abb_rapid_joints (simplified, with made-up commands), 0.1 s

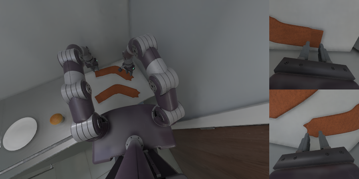R joints -18 43 18 82 0 36 63, 496 -49 230, 1 1 -100, 71 70 1, 32. L joints 7 64 2 64 0 49 2, 596 257 224, 3 1 -100, -16 99 0, 32. Torso joints 679. Base. Camera 4 -10 920, 42 -8 -91, -18 -98 0
T_ROB_R: MoveAbsJ [-17.7,43.1,18.0,82.4,0.3,35.8,62.6], v10, fine, tool0;
T_ROB_R: g_MoveTo 32.0;
T_ROB_L: MoveAbsJ [7.1,63.6,1.8,63.9,-0.4,49.0,2.2], v10, fine, tool0;
T_ROB_L: g_MoveTo 31.9;
Set_torso [678.7];
Set_base [0.0,0.0,0.0];

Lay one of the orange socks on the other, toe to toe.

T_ROB_R: MoveAbsJ [-17.6,43.3,18.1,82.3,0.3,35.5,62.6], v10, fine, tool0;
T_ROB_L: MoveAbsJ [7.1,63.8,2.0,63.9,-0.4,48.6,2.2], v10, fine, tool0;
Set_base [0.1,-0.1,0.0];
